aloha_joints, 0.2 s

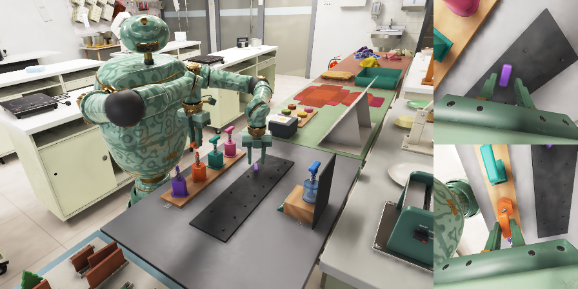R joints 116 22 -92 126 135 -102 -135, 346 -46 172, 0 0 -100, 100 0 0, 20. L joints 90 31 -86 100 115 -109 45, 501 121 57, 0 0 -100, 86 51 0, 39. Torso joints 248. Base. Camera 943 -707 616, -54 71 -46, 81 59 -5
[1.573, 0.548, -1.497, 1.754, 2.009, -1.908, 0.782, 0.35, 2.031, 0.386, -1.607, 2.203, 2.355, -1.789, -2.349, 0.18, 0.248, 0.000, 0.000, 0.000]

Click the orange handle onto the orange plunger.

[1.572, 0.549, -1.496, 1.755, 2.009, -1.907, 0.782, 0.35, 2.020, 0.376, -1.612, 2.211, 2.335, -1.782, -2.341, 0.00, 0.248, 0.000, 0.000, 0.000]
